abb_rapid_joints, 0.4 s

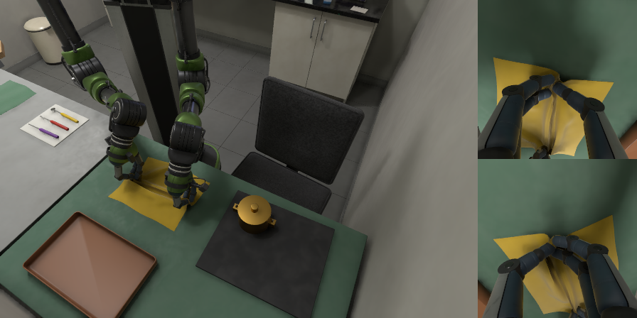R joints -50 11 94 -38 -93 -109, 432 90 23, -2 1 -100, -89 46 2, 0, tips 0 -12 141, 12 1 140, -12 -4 145. L joints 13 -1 108 18 -72 153, 506 289 23, -2 0 -100, 97 -24 -2, 0, tips 0 1 143, 12 -12 146, -12 -16 143. Torso joints 619. Base. Camera 914 519 779, -62 -10 -78, -15 99 0
T_ROB_R: MoveAbsJ [-49.5,10.7,93.6,-37.9,-93.1,-109.0], vmax, fine, tool0;
T_ROB_R: g_MoveTo 0.0;
T_ROB_R: Set_thumb [0.0,-12.2,141.5];
T_ROB_R: Set_index [11.5,1.3,140.1];
T_ROB_R: Set_middle [-11.5,-3.8,144.6];
T_ROB_L: MoveAbsJ [13.2,-1.2,108.0,17.8,-71.8,152.8], vmax, fine, tool0;
T_ROB_L: g_MoveTo 0.0;
T_ROB_L: Set_thumb [0.0,1.0,143.4];
T_ROB_L: Set_index [11.5,-12.5,146.1];
T_ROB_L: Set_middle [-11.5,-15.7,143.5];
Set_torso [619.4];
Set_base [0.0,0.0,0.0];

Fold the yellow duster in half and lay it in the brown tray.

T_ROB_R: MoveAbsJ [-49.6,11.8,96.5,-38.2,-96.4,-111.4], vmax, fine, tool0;
T_ROB_R: Set_thumb [0.0,5.6,132.4];
T_ROB_R: Set_index [11.5,-3.7,138.1];
T_ROB_R: Set_middle [-11.5,-21.3,134.0];
T_ROB_L: MoveAbsJ [12.9,-0.5,111.7,17.2,-76.0,154.4], vmax, fine, tool0;
T_ROB_L: Set_thumb [0.0,-22.2,127.0];
T_ROB_L: Set_index [11.5,11.5,135.2];
T_ROB_L: Set_middle [-11.5,-3.0,138.6];
Set_base [0.1,0.0,0.0];
